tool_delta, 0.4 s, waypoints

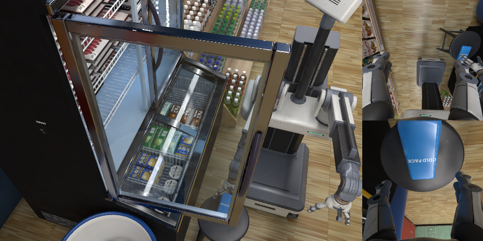R 261 1695 860, -11 95 -30, 94 0 -34, 126, tips 0 -75 145, 12 74 147, -12 74 147. L 618 1323 607, 0 100 0, -95 0 30, 126, tips 0 75 145, 12 -74 147, -12 -74 147. Camera 2251, 0 76 65, 100 0 0

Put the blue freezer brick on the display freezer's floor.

R526501522500486500494t500507500i500494499m500494499 L500500500500500500500
